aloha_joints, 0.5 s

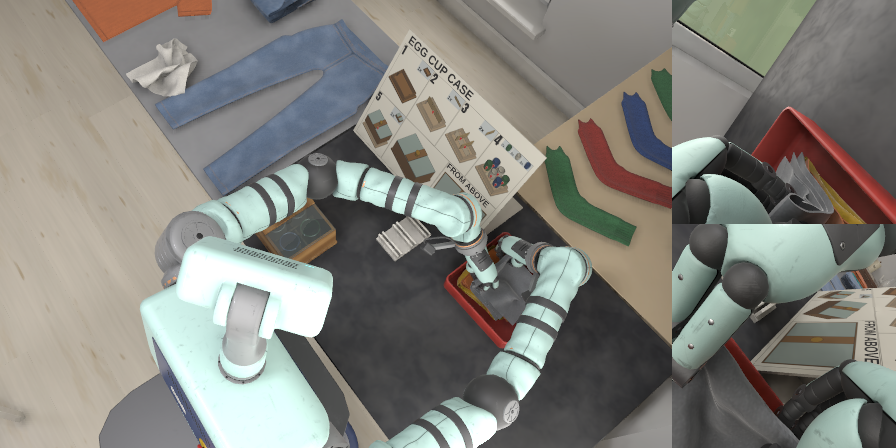R joints 77 21 -29 45 104 -91 -44, 661 -51 64, 14 3 -99, -3 100 2, 1, tips 13 35 103, 18 48 105, 3 48 104. L joints 79 27 -58 75 100 -66 -16, 577 -54 65, 14 -2 -99, -6 100 -3, 1, tips 14 -34 104, 18 -48 105, 3 -47 104. Torso joints 171. Base. Camera 87 -229 1228, 24 36 -90, 82 -57 0
[1.381, 0.480, -1.015, 1.303, 1.745, -1.157, -0.285, 0.01, 0.014, -0.034, 0.104, 0.018, -0.048, 0.105, 0.003, -0.047, 0.104, 1.338, 0.361, -0.500, 0.793, 1.810, -1.595, -0.771, 0.01, 0.013, 0.035, 0.103, 0.018, 0.048, 0.105, 0.003, 0.048, 0.104, 0.171, 0.000, 0.000, 0.000]

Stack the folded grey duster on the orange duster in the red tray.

[1.365, 0.494, -1.012, 1.313, 1.746, -1.155, -0.298, 0.00, 0.015, -0.049, 0.098, 0.017, -0.037, 0.101, 0.004, -0.044, 0.103, 1.344, 0.342, -0.504, 0.772, 1.795, -1.576, -0.783, 0.00, 0.014, 0.047, 0.098, 0.017, 0.039, 0.101, 0.004, 0.045, 0.103, 0.171, 0.000, 0.000, 0.000]
